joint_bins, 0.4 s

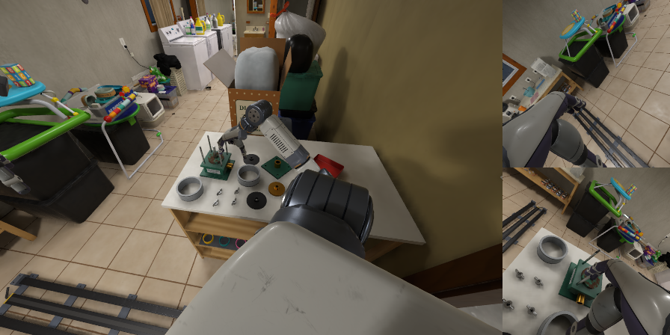R joints -4 47 33 112 62 -89 -13, 437 -484 198, 0 0 -100, 98 20 0, 92, tips 15 -6 124, 24 101 125, 7 101 126, -10 40 66, -21 39 59. L joints 93 12 -67 83 55 -98 61, 625 -5 405, 0 0 -100, -100 0 0, 96, tips 15 12 123, 21 -106 124, 4 -106 125, -13 -107 122, -28 -104 102. Torso joints 788. Base. Head -58 46. Camera 92 -69 661, 37 -60 -72, -85 -52 0

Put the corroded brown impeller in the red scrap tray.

208 146 58 56 135 141 102 245 128 128 128 128 128 128 128 128 128 128 128 128 128 128 128 128 128 128 128 128 128 128 255 128 128 128 128 128 128 128 128 128 128 128 128 128 128 128 127 128 128 128 128 128
